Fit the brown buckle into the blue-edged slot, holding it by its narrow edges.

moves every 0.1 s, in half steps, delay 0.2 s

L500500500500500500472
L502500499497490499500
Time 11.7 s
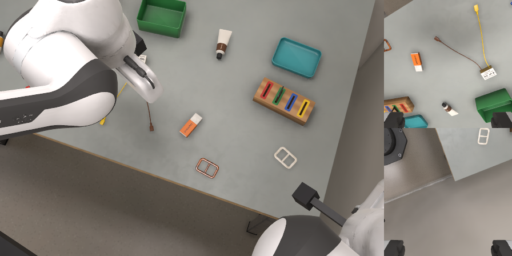C572 R557669261499599514564490576080e488601157 L469691339511599500430508571080e378599266

L502502499494472496500
L505504496491452495500
L509506491487436495500
L515510489484428494500
L517514488481428493500
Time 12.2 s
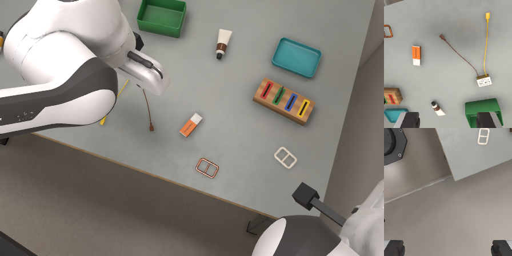C572 R556669261499599514564490576080e488601157 L471692338514599497410514542052e378599266

L518516486481428493500
L519516485480428496500
L521516484479430496500
L521516484477430497500
L520516482475430498500
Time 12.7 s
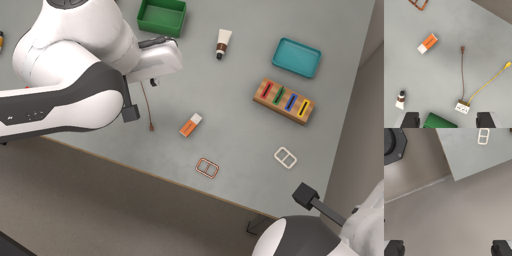C572 R557669261499599514564490576080e488601157 L476696334523597492407520470052e380600267

L522518481476430500500
L522520481474430501500
L524520480471430500500
L523520483471432500500
L522520481470432502500
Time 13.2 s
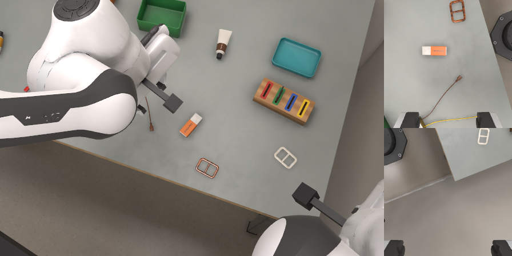C572 R556669261499599514564490576080e488601157 L482701329531594487450505414052e384601269

L524520480469432503500
L524520480469434503500
L525522482467434504500
L525522482467434504500
L524522480466436507500
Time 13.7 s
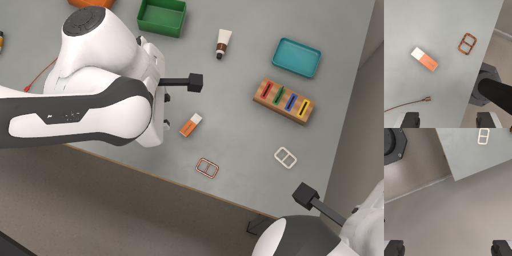C572 R556669261499599514564490576080e488601157 L489707324539590482514475404052e388603271

L524522480464436507500
L524522480461436506500
L524524480461436506500
L526522480462438508500
L526524480460440509500
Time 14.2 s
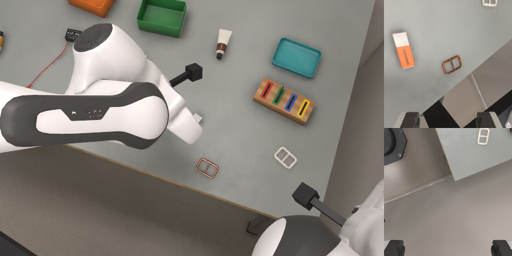C572 R556669261499599514564490576080e488601157 L496713319547585477567449446052e394606273

L525526482458440510500
L523526483457440511500
L524524480457440511500
L524526480455442512500
L524528480453444512500
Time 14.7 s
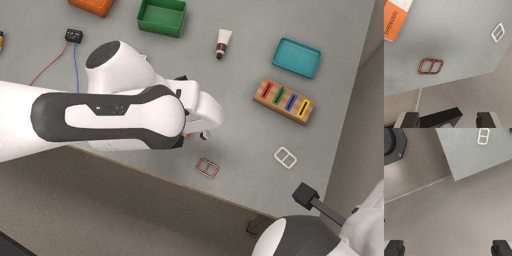C572 R556669261499599514564490576080e488601157 L503720313554580473584449516052e400609275

L522528481454444514500
L522528481454444514500
L523530483452446515500
L518534487456452513500e527522506
L515530489463462510500
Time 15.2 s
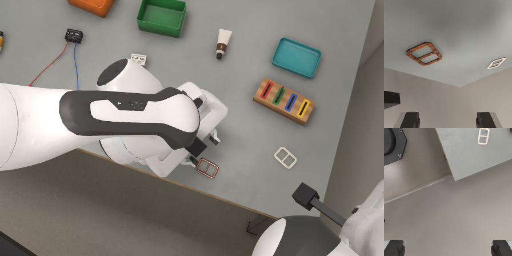C572 R556669261499599514564490576080e488601157 L509728308560574468563482576052e407615278

L510526489476476506500
L505524498
L504514498
L501506497
hold
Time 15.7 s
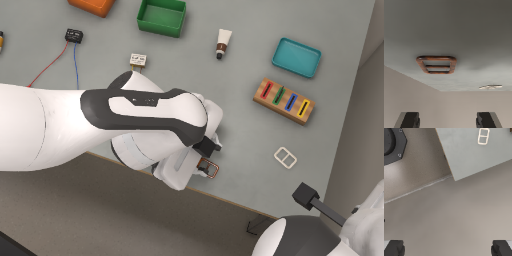C572 R557669261499599514564490576080e488601157 L512735306562571467547500588052e412619280

L500500500500500500500
hold
L493506499
L482518499500502500500
L479526498
L482532499500502500500
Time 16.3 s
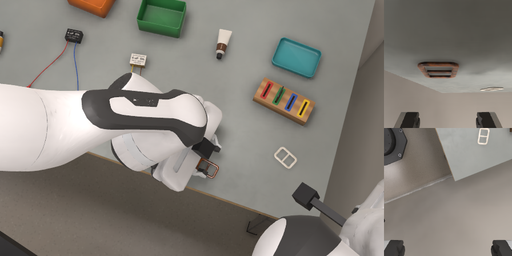C572 R556669261499599514564490576080e488601157 L510737306562571467547500588052e412619280

L490530498
L494526501
L498516501
L500512500
hold
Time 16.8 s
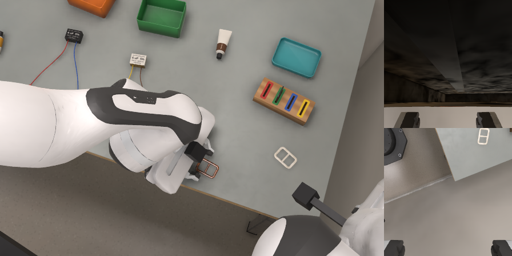C572 R556669261499599514564490576080e488601157 L507744306562571466548500588052e414622282

L500502500
hold
hold
L500502500500500500460
L500502500500500500460
L500502500500500500460
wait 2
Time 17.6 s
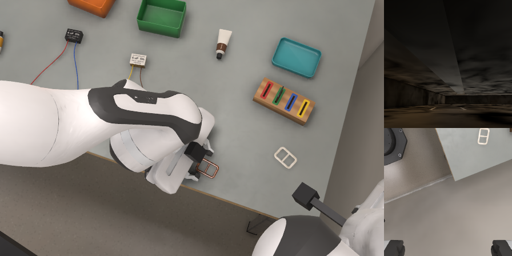C572 R556669261499599514564490576080e488601157 L507745306562571466548500588052e414622283

L502502499500500500460
hold
hold
L500496500
L503472501
L510444507504504498500
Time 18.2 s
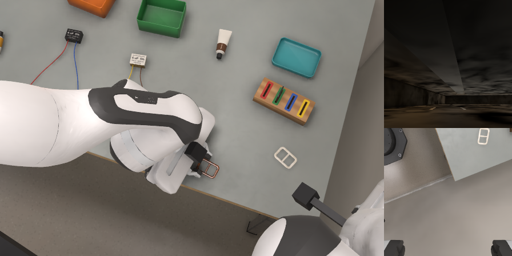C572 R556669261499599514564490576080e488601157 L507745306562571466548500588034e414622283

L523420516517520490500
L534416526533538481500
L541426532542548477500
L543442531545552473500
L544456530547554472500
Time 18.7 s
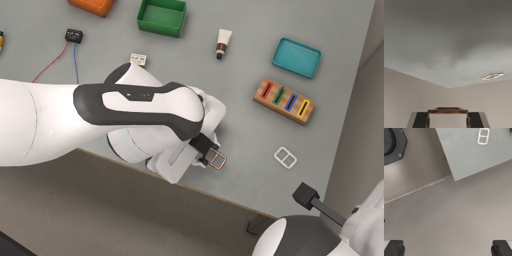C572 R556669261499599514564490576080e488601157 L513727310562571466564480574034e409616279

L543464533547554472500
L544470535547552472500
L544474535546552471500
L545478532546552471500
L545482532547554472500
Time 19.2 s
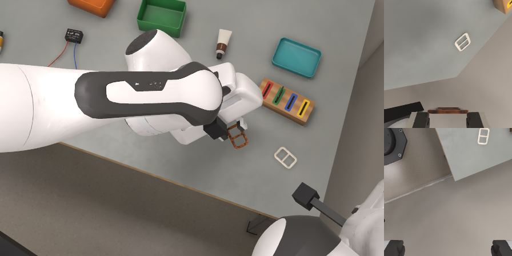C572 R556669261499599514564490576080e488601157 L525716320561571466578439514034e411620283

L543486531547554472500
L543490533547552472500
L543492533546552471500
L543494531546554471500
L543498531549552472500
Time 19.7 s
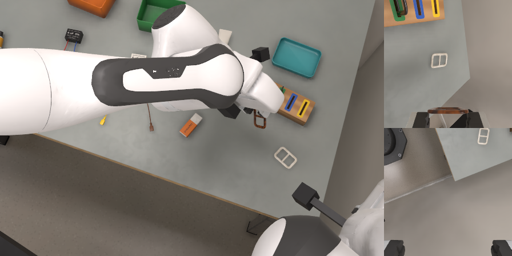C572 R556669261499599514564490576080e488601157 L537712329561571466550432446034e416629289

L543502533549552472500
L542506529547554472500
L541512532544552471500
L540518530546552471500
L539526528545550473500
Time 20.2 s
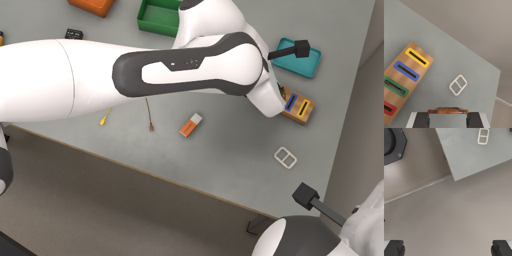C572 R556669261499599514564490576080e488601157 L549712338561571466494462408034e422643296

L532532523536542477500
L524538515525530482500
L513534509513514490500
L505524502
L502510499
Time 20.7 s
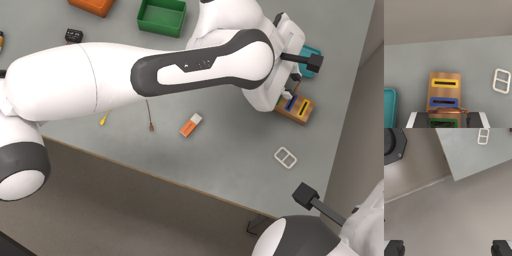C572 R556669262499599514564490576080e488601157 L557720345562571466453499412034e427661299

hold
hold
hold
L501516497500502500500
L503530497
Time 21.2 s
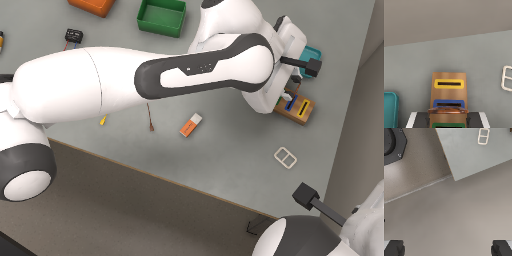C572 R557669261499599514564490576080e488601157 L557722345563571467453500412034e428661299

L503538497500502500500
L502530499
L502522499
L501518497
L500516500
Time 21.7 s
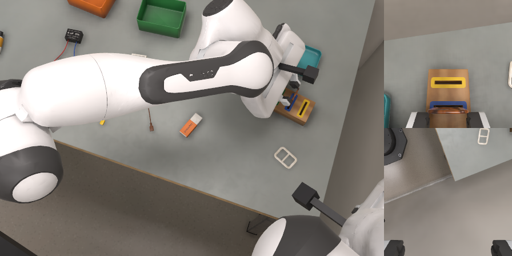C572 R556669261499599514564490576080e488601157 L558730344562571466452500412034e429667299

L499514503
L500516500
L500516500
L500514500
L500510500
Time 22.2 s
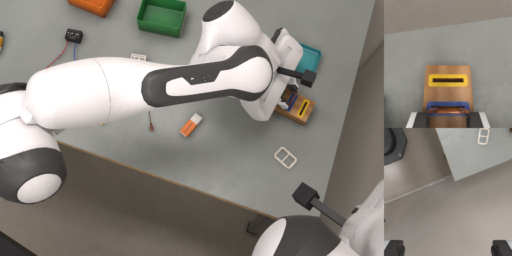C572 R556669261499599514564490576080e488601157 L558734344562571466452500412034e429670299

hold
L500502500
L500502500
hold
L500502500500500500518
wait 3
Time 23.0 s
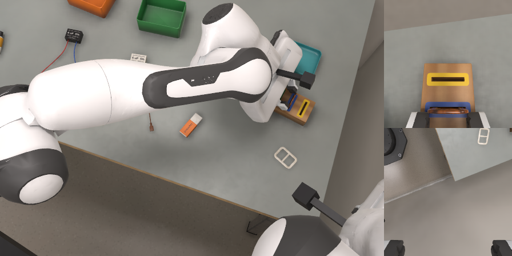C572 R556669261499599514564490576080e488601157 L558735344562571466452500412034e429671299

hold
hold
L500496500
L496480502
L490460507e495460498
L478442514
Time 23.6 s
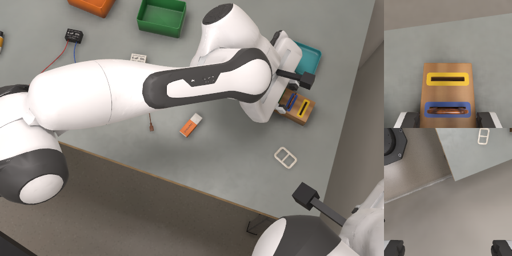C572 R557669261499599514564490576080e488601157 L558735344562571466452500412052e429670299

L464438518
L457440526
L459448525
L466458517
L472468515
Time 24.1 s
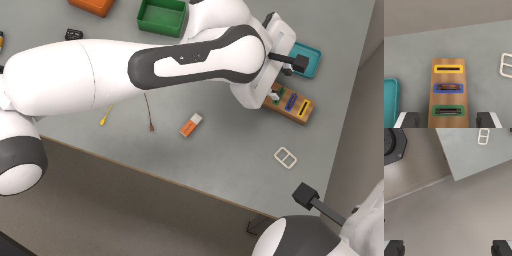C572 R557669261499599514564490576080e488601157 L550720349563570466452501412052e423651301

L484484509
hold
hold
L500500500
L500498500
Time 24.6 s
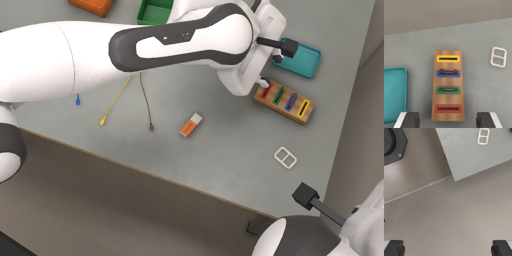C572 R556669262499599514564490576080e488601157 L545715351562571466452500412052e420647302

hold
hold
hold
hold
hold
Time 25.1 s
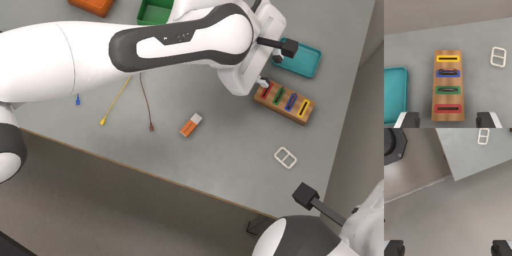C572 R557669261499599514564490576080e488601157 L545714351562571466452500412052e420647302

hold
hold
hold
hold
hold
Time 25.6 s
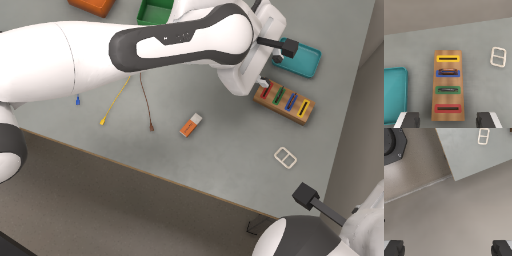C572 R557669261499599514564490576080e488601157 L545714351562571466452500412052e420647302

done
